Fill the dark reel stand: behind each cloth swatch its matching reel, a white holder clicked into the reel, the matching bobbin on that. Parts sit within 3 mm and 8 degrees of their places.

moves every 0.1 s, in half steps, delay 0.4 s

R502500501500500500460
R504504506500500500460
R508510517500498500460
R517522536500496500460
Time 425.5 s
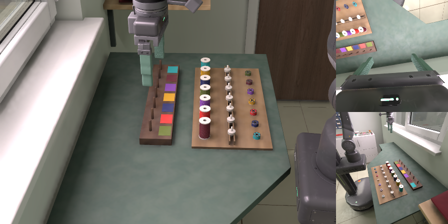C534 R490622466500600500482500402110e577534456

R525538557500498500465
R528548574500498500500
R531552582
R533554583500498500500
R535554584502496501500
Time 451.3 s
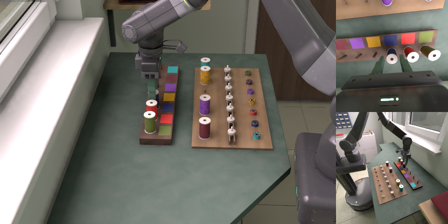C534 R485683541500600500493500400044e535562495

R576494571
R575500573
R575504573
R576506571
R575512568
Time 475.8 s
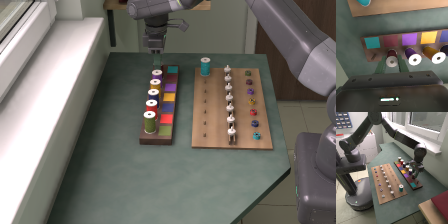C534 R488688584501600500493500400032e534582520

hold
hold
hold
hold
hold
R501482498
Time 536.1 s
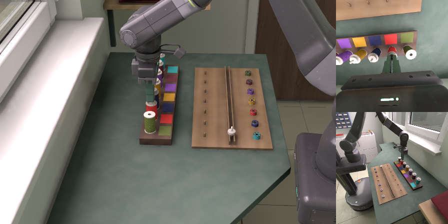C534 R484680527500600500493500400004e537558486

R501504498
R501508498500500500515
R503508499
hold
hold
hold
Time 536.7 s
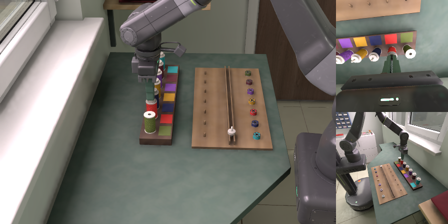C534 R484679527500600500493500400004e537557486

hold
R501484498
R503468497
R521458492
R541460486
R572472477
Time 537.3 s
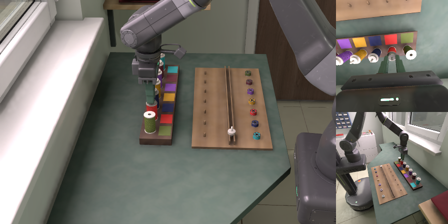C534 R484681527500600500493500400019e537558486

R595488468
R608502465
R608512465
R606522464
R606528464
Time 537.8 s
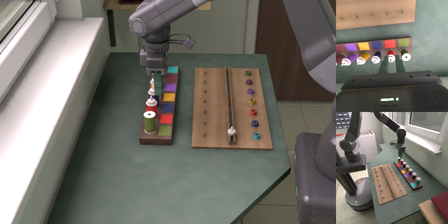C534 R492672524500600500493500400019e546550482

R605532466
R600538468
R582542473
R562544479
R534538487
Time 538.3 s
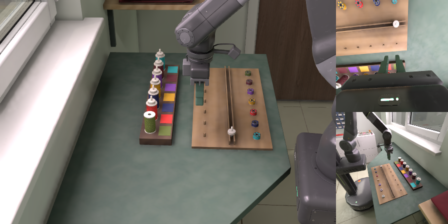C534 R520676514500600500493500400019e559542478

R513528495
R503514499
hold
R501500498
hold
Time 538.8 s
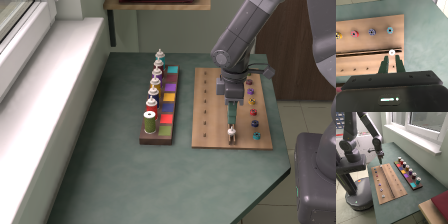C534 R540687508500600500493500400019e559542480

hold
R500508500
R500518500
R500524500
R501522498
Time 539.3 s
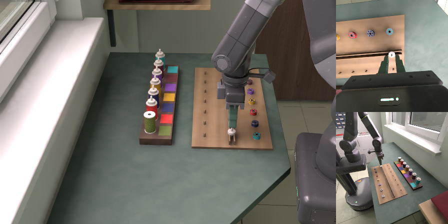C534 R540689508500600500493500400019e557544481

R501514498
R501506498
hold
hold
R500500500500500500481
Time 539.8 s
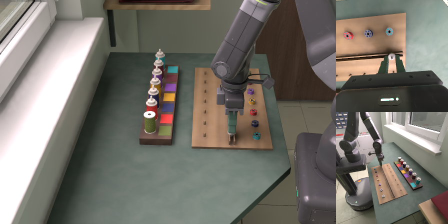C534 R540694508500600500493500400019e552547483

hold
hold
R503500499
hold
hold
hold
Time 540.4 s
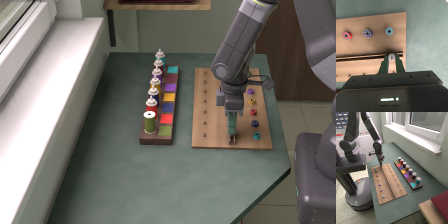C534 R540695508500600500493500400018e551547484

hold
R501488498
R501472498
R496448500
R487432501
R464428502
R442434502
R421446504
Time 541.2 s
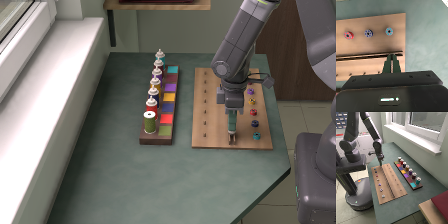C534 R540693508500600500493500400004e554545482

R408458505
R401470506
R399480505
R399488505
R399492505
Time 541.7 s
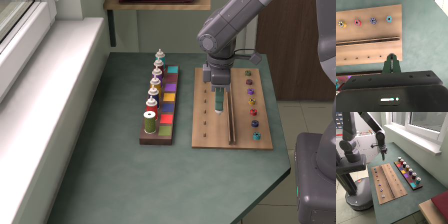C534 R528675509500600500493500400004e565539474

R403498507
R408504505
R426510504
R446514502
R471518502
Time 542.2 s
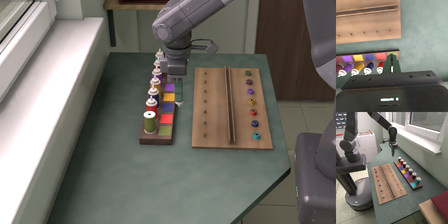C534 R503670511501600500493500400004e553544475

R489518500
hold
R503502499
hold
hold
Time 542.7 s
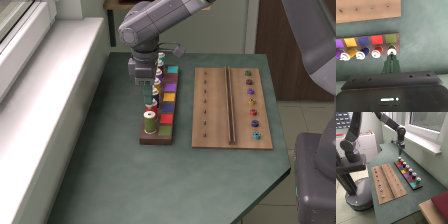C534 R483673512501600500493500400004e541552477

R502504501
R502512501
R503514499
R503514499
R503516499
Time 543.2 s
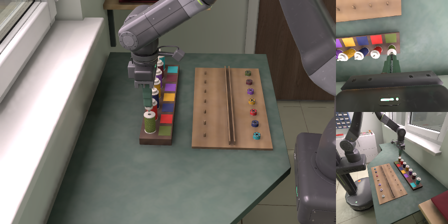C534 R483675512500600500493500400004e540552477

R503520499
R501522498
R501524498
R501530498
R500528500
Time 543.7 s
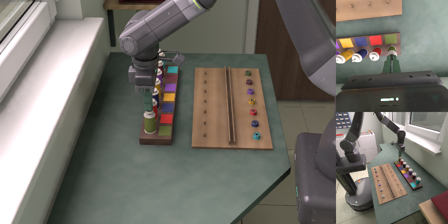C534 R483678512500600500493500400004e539554478

hold
R503526499
hold
hold
R503508499
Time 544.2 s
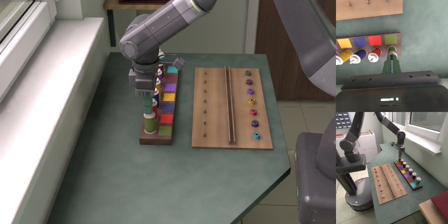C534 R483681512500600500493500400005e537555478

R503496499
R503490499
R503486499
hold
hold
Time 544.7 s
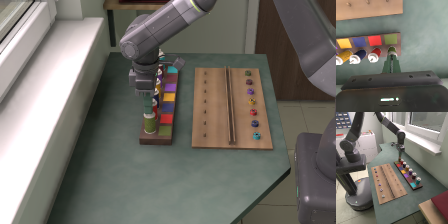C534 R483681512500600500493500400004e537555478

hold
R500504500
R500508500500500500515
R501508498
hold
R503500499
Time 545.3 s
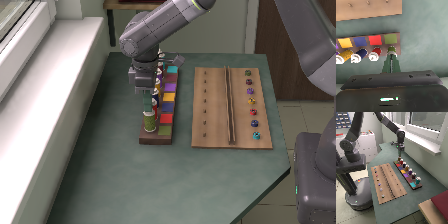C534 R483679512500600500493500400004e538554478

hold
hold
hold
hold
R501484498500500500515
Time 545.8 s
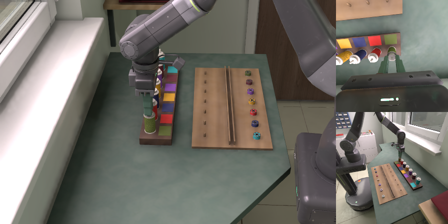C534 R483681512500600500493500400019e537555478

R504470502
R514458513
R530456526
R549464548
R565476564
R576488576
R579498577
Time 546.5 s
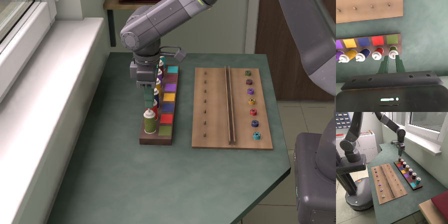C534 R485674514500600500493500400022e541552478

R577506578
R578510576
R578514576
R578516576
R578518576
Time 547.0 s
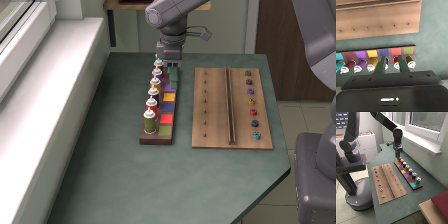C534 R501670530500600500493500400034e551548485

R578518575
R577520574
R576522576
R576524576
R575526573
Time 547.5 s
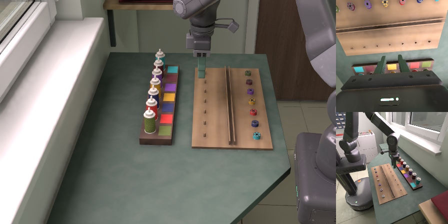C534 R523675553500600499493499400034e557549498

R575528573
R575528573
R573530572
R570532569
R560530557
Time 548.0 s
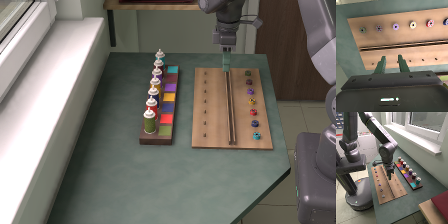C534 R543682574500600499493499400034e563554513

R546528545
R526524525
R511520509
R502510501
hold
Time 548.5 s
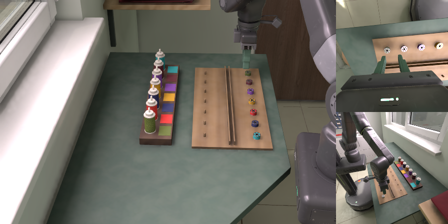C534 R561690592500600499493499400034e570563528

hold
R501500498
hold
hold
R502508496
R500518496
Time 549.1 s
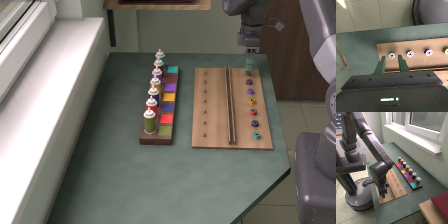C534 R563694594500600500493500400034e571567532

R499526497
R501526498
R501518498
R501508498
hold
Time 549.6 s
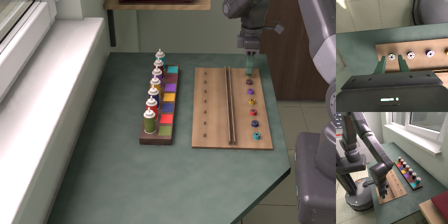C534 R563696594500600500493500400034e571568533

hold
R501498498500500500483
R501500498
hold
hold
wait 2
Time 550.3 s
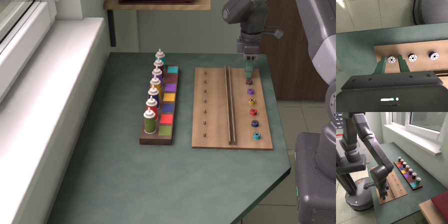C534 R563700594500600500493500400034e570570535

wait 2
R501484498
R497470497
R486462483
R469462466
R451460447
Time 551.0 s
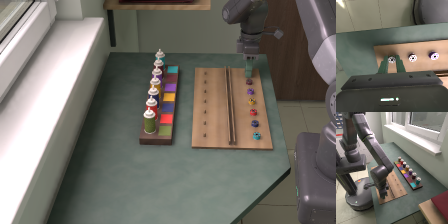C534 R563700594500600500493500400020e570570535

R436462432
R429466424
R427470423
R427472423
R426472421
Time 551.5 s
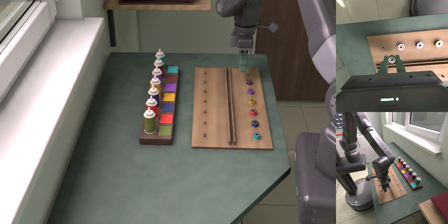C534 R555691586500600500493500400020e568563527

R426474421
R428476422
R427476423
R426478421
R426478421
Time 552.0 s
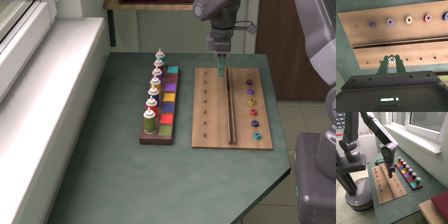C534 R535683565501600500493500400020e560555511

R426480421
R426480421
R426480421
R426482421
R427484423
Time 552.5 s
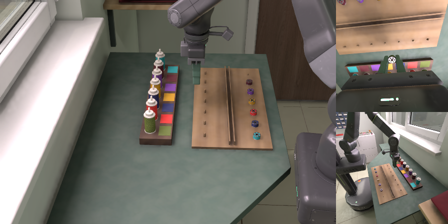C534 R515677545501600500493500400020e554550496

R429488424
R432490428
R444494440
R460500453
R477508474
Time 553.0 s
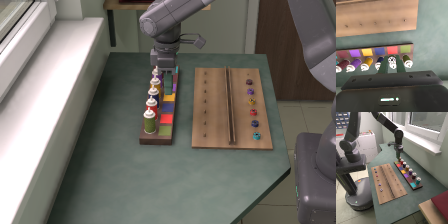C534 R497673526501600500493500400020e547550484

R492514490
R499510497
R503504499
hold
hold
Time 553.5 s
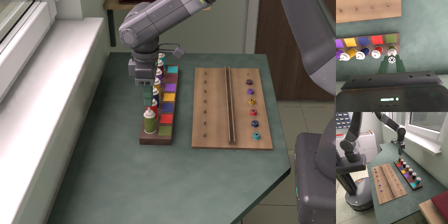C534 R483673512501600500493500400020e541552477

R502504501
R502512501
R503518499
R503522499
R501520498
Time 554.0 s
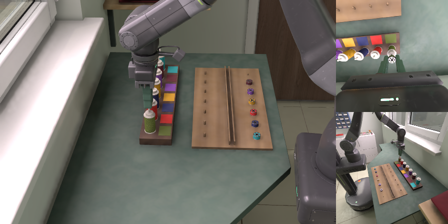C534 R483675512500600500493500400020e541552477

R500514500
hold
hold
hold
R503500499500500500514
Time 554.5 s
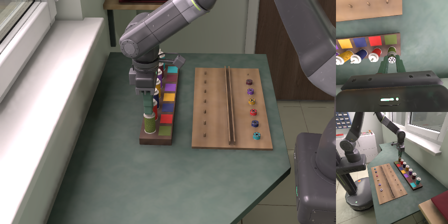C534 R483680512501600500493500400020e538554478

hold
hold
R501498498
hold
hold
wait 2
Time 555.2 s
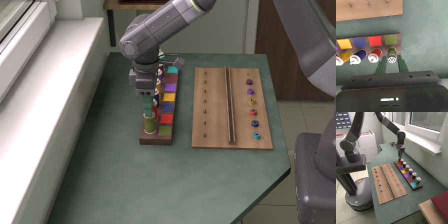C534 R483680512501600500493500400034e537555478

R502484501
R504470500
R513462501
R528468506
R555480518
R584494527
R602506532
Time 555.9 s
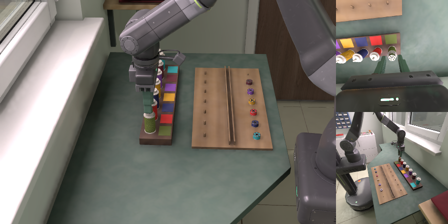C534 R484676512500600500493500400034e539553478

R606514532
R609518531
R609520531
R606524532
R606526532
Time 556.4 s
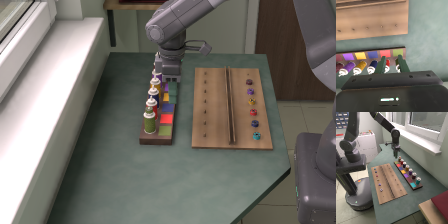C534 R503674518500600500493500400034e550547479

R606528532
R604530531
R602532531
R599534529
R585532525
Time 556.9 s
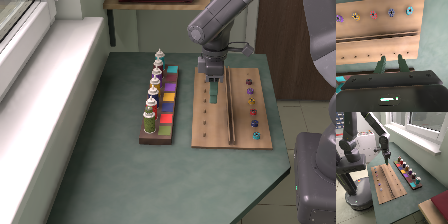C534 R531681527500600499493499400034e559544486

R565530521
R539528511
R516524503
hold
R501502498502500501500
